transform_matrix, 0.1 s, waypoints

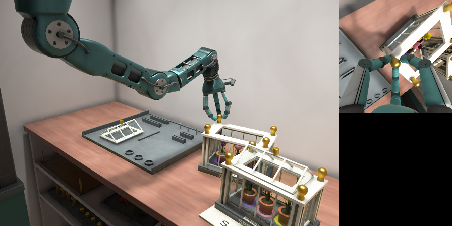R 686 -95 187, -3 -35 -94, -83 -52 22, 25, tips 0 -21 153, 19 11 153, -18 10 152. Base. Camera -224 -667 573, 69 64 -34, 69 -73 2
matrix: 0.562 -0.827 -0.031 0.686 -0.780 -0.517 -0.352 -0.095 0.275 0.222 -0.936 0.187; gripper: 0.025; thumb: 0.000 -0.021 0.153; index: 0.019 0.011 0.153; middle: -0.018 0.010 0.152
base: 0.000 0.000 0.000

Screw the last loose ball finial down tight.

matrix: 0.957 -0.157 0.246 0.685 -0.091 -0.962 -0.257 -0.096 0.277 0.223 -0.935 0.187; gripper: 0.029; thumb: 0.000 -0.022 0.153; index: 0.020 0.011 0.153; middle: -0.019 0.011 0.152
base: 0.000 0.000 -0.001
